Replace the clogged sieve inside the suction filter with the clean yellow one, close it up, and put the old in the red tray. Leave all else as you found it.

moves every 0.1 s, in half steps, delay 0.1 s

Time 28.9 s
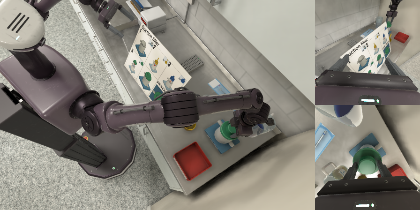C565 R595693309500600501484501401060e516603295 L469649422580554472465504407110e350649448

R496498499498602500500
R496498501500602500500
R496498499500604500500
R496498499500604500500
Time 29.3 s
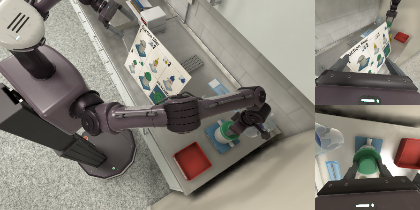C565 R595693309500600500419500441060e518607293 L469649422580554472465504407110e349649448

R496496499500602500500
R496498499500602500500
R496498501500604500500
R496498501500604500500e504506509
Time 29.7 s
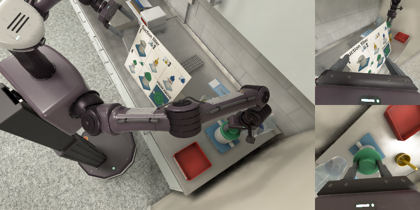C565 R595693309500600500401500516060e520611291 L469649422580554472465505407110e349649448

R498496498500604500500e501496512
R496496499500602500500e500498510
R496498501500602500500
R496498499500604500500e501504506
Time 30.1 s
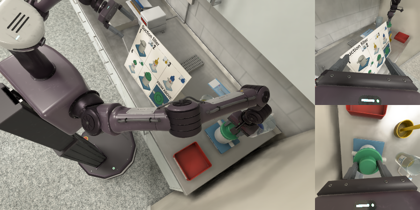C565 R595693309500600500442500581060e520611291 L468649422580554472465505407110e349649448

R496498499500604500500
R496496499500604500500e502502508
R496498499500604500500
R496498501500584500500
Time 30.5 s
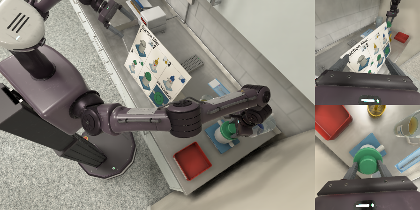C565 R595693308500600500517500599060e520612291 L469649422580554472465505407110e349649448

R496498499500542500500
hold
hold
hold
hold
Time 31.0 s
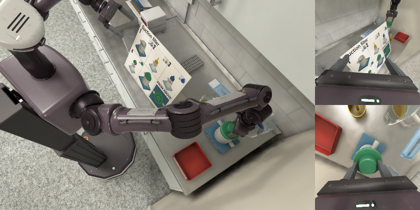C565 R595693308500600500544500590060e521614291 L468649422580554472465505407110e349649448

R496498499500500500460
R496498499500500500460
R496498501500500498460
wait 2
R495496497500500500460
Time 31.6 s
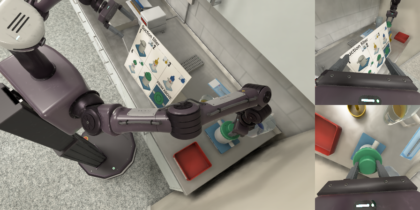C565 R595693309500600500544500590049e521613291 L469649422580554472465504407110e349649448

R496498499500500500490
R496498499500500500490
R496496499502480500490
R496496499500440500500
R496496499500408500500
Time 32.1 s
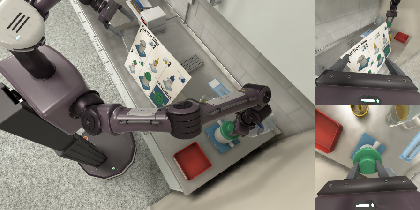C565 R595693309500600500533500595048e521613291 L469649422580554472465504407110e349649448

R496496499500396500500
R496496499500396500500
R495496497500396500500
R495496497500398500500
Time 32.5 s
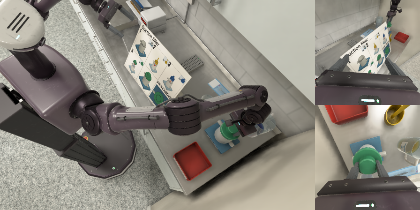C565 R595693309500600500457500590048e519609292 L468649422580554472465504407110e349649448

R495496497500398500500
R495496497500396500500e490478521
R495496497500396500500
R495496497500396500500
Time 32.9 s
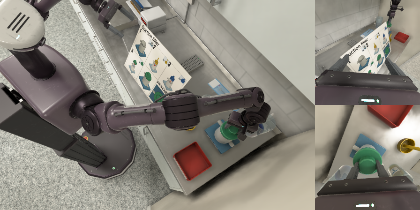C565 R595693309500600500406500533048e517605294 L468649422580554472465504407110e349649448

R495496497500398500500
R495496497500398500500
R495496497500396500500
R495496497500396498500
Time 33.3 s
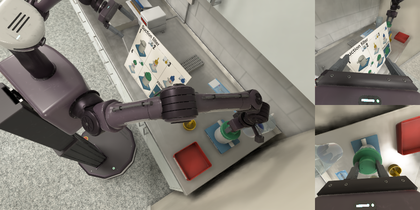C565 R595693309500600501410500457048e515601296 L469649422580554472465504407110e349650448

R495496497500396498500
R495496497500396498500
R495496497500396498500
R497496497500398498500
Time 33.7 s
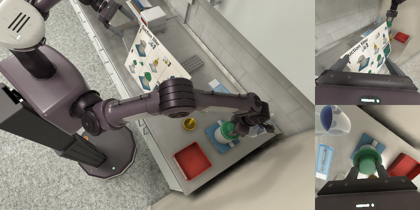C565 R595693309500600500468500405048e513598300 L469649422580554472465504407110e349650448

R495496497500398498500
R496496499500396498500
R496496499500396500500e505506513
R496496499500396500500e505506503
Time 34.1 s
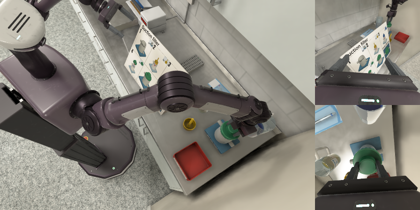C565 R595693309500600500544500410048e512597304 L469649422580554472465504407110e349649448

R495496497500396500500e504506501
R495496497500396500500e504506501
R496496499500396500500
R496496499500398500500e505506503
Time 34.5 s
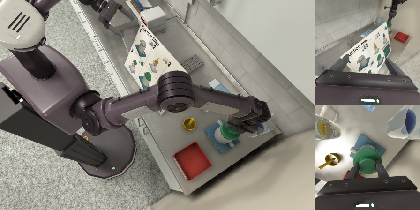C565 R595693309500600500595500468048e513597304 L469649422580554472465504407110e349649448

R496496499500396500500e503504497
R496496499500416500500
R496498499500458500500
R496498499500488500500
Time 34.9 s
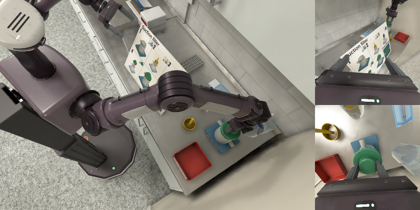C565 R595693309500600500594500533048e513597304 L469649422580554472465505407110e349649448

hold
hold
R496498499500500500512
hold
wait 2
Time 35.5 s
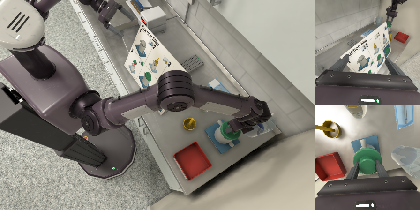C565 R595693309500600500594500535048e513598305 L469649422580554472465504407110e349649448

hold
hold
R496496501500520500500
R496496499500562498500
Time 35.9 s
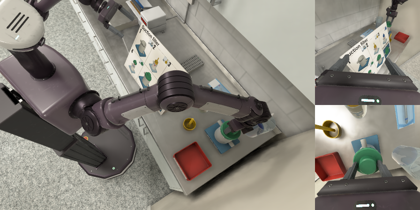C565 R595693309500600500594500535060e513598305 L469649422580554472465505407110e349649448

R496498499500592498500
R498498500500602500500
R498496500500604500500
R498498500500604500500
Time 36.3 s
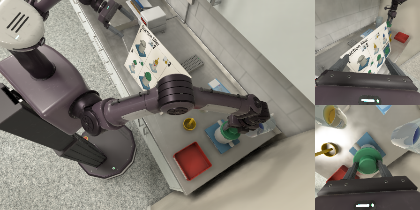C565 R595693308500600500597500476060e513598302 L468649422580554472465505407110e349649448

R498498500500602500500
R496496499500602498500
R496496499500604498500e511520483
R496496501500602500500
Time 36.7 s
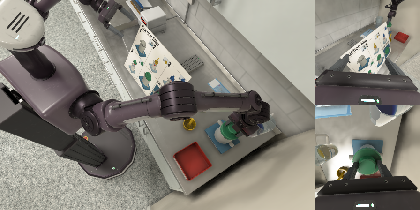C565 R595693309500600500551500414060e514599298 L469649422580554472465504407110e349649448

R496498499500602500500
R496498499500602500500
R498498498500604500500
R496498499500604500500
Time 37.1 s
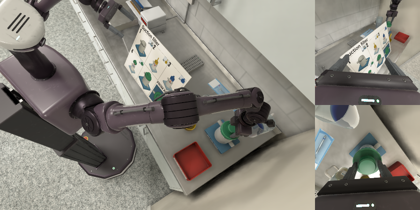C565 R595692309500600500475500403060e516604294 L469649422580554472465504407110e350650448

R496498501500602500500
R496498501500602500500
R496498499500602500500
R498498498500604500500
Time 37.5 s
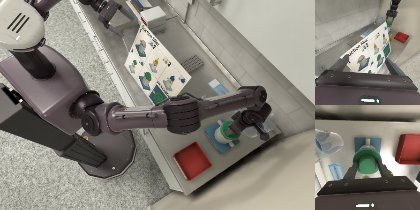C565 R595693309500600500414500450060e518608292 L469649422580554472465505407110e350650448

R496498499500604500500
R496498501500602500500e508512508
R496498499500602502500e503504512
R496496499500602500500
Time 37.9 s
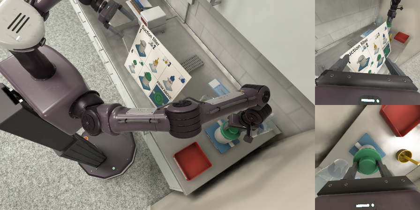C565 R595693309500600500403500526060e520611291 L469649422580554472465505407110e350649448

R496496501500604500500e502502508
R496498501500604500500e500498508
R496498499500604500500e500498508
R496498499502604500500
